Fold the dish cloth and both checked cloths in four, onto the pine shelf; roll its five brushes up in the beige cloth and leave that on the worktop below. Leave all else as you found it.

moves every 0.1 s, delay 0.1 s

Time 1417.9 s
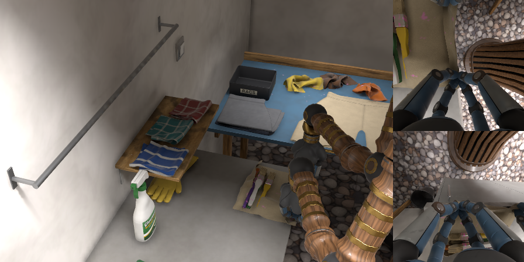C536 R602820603495599487414489450003t500489680i512500680m499512680r490499678e633730514 L587819558509596526593482532000t500510678i513500678m502494676r491500678e587745436

R512506496 L513505496
R512506497e498497497 L513506496
R512507497e493495497 L513507496
R510508497e490495498 L511508496
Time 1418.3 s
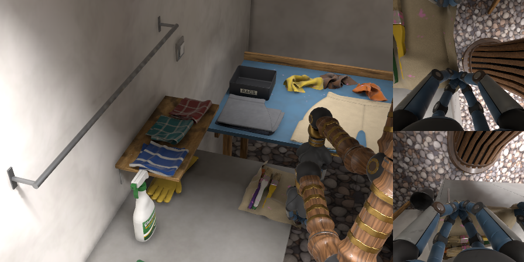C536 R607822601495599487414489450003t500489680i512500680m499512680r490499678e634729512 L593822556509596526593482532000t500510678i513500678m502494676r491500678e587744434

R508508498e491495499 L509508497
R507507498e495497500 L508507498
R506506499500500500500 L507505499
L505503499
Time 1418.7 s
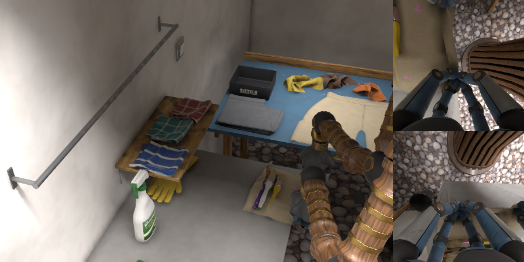C536 R610826600495599487414489449003t500489680i512500680m499512680r490499678e630726511 L596825554509596526593482532000t500510678i513500678m502494676r491500678e587744433

hold
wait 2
Ri463500472r533501475 Lt500477484i467500476m498527479
Rt500517488i473500481m501475482r523501483 Lt500486490i476500484m498517487r523500483
Rt500497497i494500492m501495493r503501494 Lt500502497i495500494m498498497r502500494
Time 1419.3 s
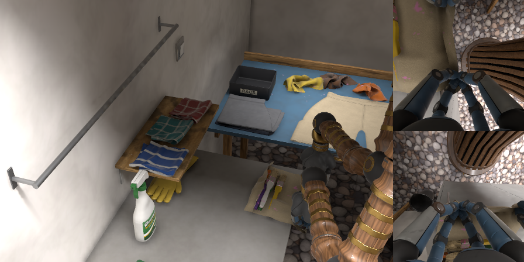C536 R610826600495599487414489450003t500489680i512500680m499512680r490499679e631727511 L597826554509596526593482532000t500510678i513500678m502494676r491500679e587744433

Rt500489499i510500498m501510499r488501500 Lt500510500i509500500m498484503r488500500
Rt500488500i512500499m501513500r485502501 Lt500514501i511500501m498483504r487500501
Rt500488501i513500501m501513501r484503503 Lt500514502i511500502
R501500500t500495500i507500501m501507501r492501501 Lt500506501i506500501m500493502
